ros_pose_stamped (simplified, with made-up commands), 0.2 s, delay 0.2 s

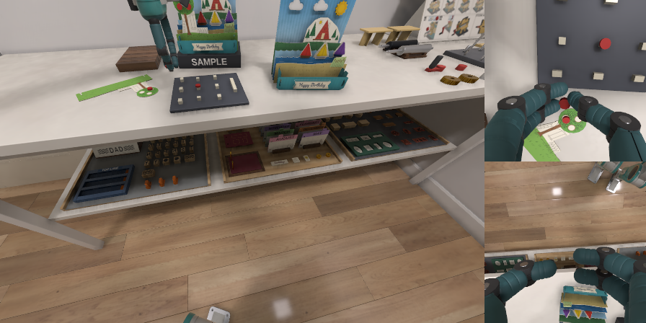R 436 -215 275, 0 0 -100, -48 88 0, 17, tips 0 -18 129, 12 16 131, -12 16 131. L 564 347 62, 0 -1 -100, -86 -51 0, 3, tips 0 11 145, 12 -5 145, -12 -12 147. Base. Head 18 50. Camera 181 24 219, 61 20 -77, 31 -95 0
right_pose: {position: {x: 0.4357, y: -0.2154, z: 0.2748}, orientation: {x: 0.246, y: -0.969, z: 0.002, w: 0.001}}
right_gripper: {position: 0.0165}
right_thumb: {thumb_x: 0.0000, thumb_y: -0.0175, thumb_z: 0.1293}
right_index: {index_x: 0.0115, index_y: 0.0161, index_z: 0.1310}
right_middle: {middle_x: -0.0115, middle_y: 0.0162, middle_z: 0.1305}
left_pose: {position: {x: 0.5639, y: 0.3472, z: 0.0621}, orientation: {x: 0.868, y: -0.497, z: 0.004, w: 0.002}}
left_gripper: {position: 0.0030}
left_thumb: {thumb_x: 0.0000, thumb_y: 0.0112, thumb_z: 0.1450}
left_index: {index_x: 0.0115, index_y: -0.0054, index_z: 0.1454}
left_middle: {middle_x: -0.0115, middle_y: -0.0124, middle_z: 0.1469}
base: {forward: 0.0000, left: 0.0000, turn_left: 0.000}
head: {pan: 0.318, tilt: 0.874}

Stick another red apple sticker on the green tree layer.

right_pose: {position: {x: 0.4357, y: -0.2153, z: 0.2753}, orientation: {x: 0.246, y: -0.969, z: 0.002, w: 0.001}}
right_thumb: {thumb_x: 0.0000, thumb_y: -0.0170, thumb_z: 0.1301}
right_index: {index_x: 0.0115, index_y: 0.0165, index_z: 0.1313}
right_middle: {middle_x: -0.0115, middle_y: 0.0160, middle_z: 0.1304}
left_pose: {position: {x: 0.5488, y: 0.3632, z: 0.0593}, orientation: {x: 0.695, y: -0.719, z: 0.002, w: -0.001}}
left_gripper: {position: 0.0000}
left_thumb: {thumb_x: 0.0000, thumb_y: 0.0078, thumb_z: 0.1435}
left_index: {index_x: 0.0115, index_y: -0.0059, index_z: 0.1456}
left_middle: {middle_x: -0.0115, middle_y: -0.0054, middle_z: 0.1449}
base: {forward: 0.0001, left: 0.0000, turn_left: 0.000}
